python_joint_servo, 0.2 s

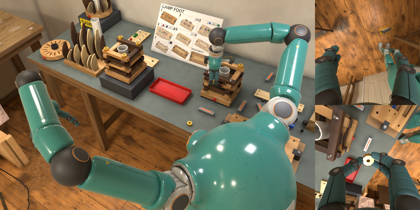R joints 123 83 -96 115 114 -85 -88, 399 -252 231, 0 0 -100, -79 62 0, 16, tips 0 -17 145, 12 15 146, -12 16 146. L joints -6 137 20 77 135 -95 94, 401 457 358, 0 -1 -100, 0 -100 1, 126, tips 0 75 145, 12 -74 147, -12 -74 147. Torso joints 471. Base. Camera -316 449 1112, 60 -34 -73, -53 -84 -5
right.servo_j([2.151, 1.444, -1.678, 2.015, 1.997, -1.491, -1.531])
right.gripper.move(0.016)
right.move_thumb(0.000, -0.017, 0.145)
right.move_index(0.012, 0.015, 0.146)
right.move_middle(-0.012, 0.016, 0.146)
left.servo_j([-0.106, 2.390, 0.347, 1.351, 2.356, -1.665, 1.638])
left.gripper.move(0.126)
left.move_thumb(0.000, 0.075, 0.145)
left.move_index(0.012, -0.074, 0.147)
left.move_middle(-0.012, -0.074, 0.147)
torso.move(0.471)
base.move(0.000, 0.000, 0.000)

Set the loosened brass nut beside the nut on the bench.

right.servo_j([2.176, 1.332, -1.714, 2.027, 2.010, -1.422, -0.971])
right.gripper.move(0.001)
right.move_thumb(0.000, -0.001, 0.138)
right.move_index(0.012, 0.004, 0.141)
right.move_middle(-0.012, 0.002, 0.141)
left.servo_j([-0.115, 2.392, 0.347, 1.350, 2.358, -1.662, 1.635])
